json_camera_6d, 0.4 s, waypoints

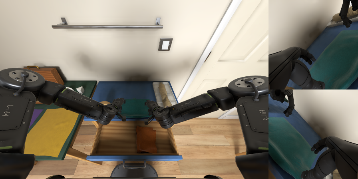R 93 133 601, -6 49 87, -22 -86 47, 55, tips 13 5 105, 20 73 106, 5 73 105, -8 34 55, -18 33 50. L -83 120 611, 6 48 87, -24 86 -46, 55, tips 12 -6 105, 20 -73 105, 5 -73 105, -8 -34 56, -18 -33 50. Base. Head 0 46. Camera 1382, 0 -69 -72
{"right": {"position": [0.093, 0.133, 0.601], "rotation": [-0.973, 0.168, -0.158, -0.224, -0.855, 0.467], "gripper": 0.055, "thumb": [0.013, 0.005, 0.105], "index": [0.020, 0.073, 0.106], "middle": [0.005, 0.073, 0.105], "ring": [-0.008, 0.034, 0.055], "little": [-0.018, 0.033, 0.050]}, "left": {"position": [-0.083, 0.120, 0.611], "rotation": [0.970, 0.178, -0.165, -0.235, 0.858, -0.457], "gripper": 0.055, "thumb": [0.012, -0.006, 0.105], "index": [0.020, -0.073, 0.105], "middle": [0.005, -0.073, 0.105], "ring": [-0.008, -0.034, 0.056], "little": [-0.018, -0.033, 0.050]}, "base": [0.000, 0.000, 0.000], "head": [-0.001, 0.803]}

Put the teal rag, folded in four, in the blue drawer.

{"right": {"position": [0.070, 0.127, 0.595], "rotation": [-0.811, 0.423, -0.404, -0.577, -0.691, 0.434], "gripper": 0.055, "thumb": [0.013, 0.005, 0.105], "index": [0.020, 0.073, 0.106], "middle": [0.005, 0.073, 0.105], "ring": [-0.008, 0.034, 0.055], "little": [-0.018, 0.033, 0.049]}, "left": {"position": [-0.057, 0.080, 0.637], "rotation": [0.764, 0.458, -0.454, -0.633, 0.670, -0.388], "gripper": 0.055, "thumb": [0.013, -0.005, 0.104], "index": [0.020, -0.073, 0.105], "middle": [0.005, -0.073, 0.105], "ring": [-0.008, -0.034, 0.056], "little": [-0.018, -0.033, 0.050]}, "base": [0.000, 0.000, 0.000], "head": [-0.001, 0.803]}
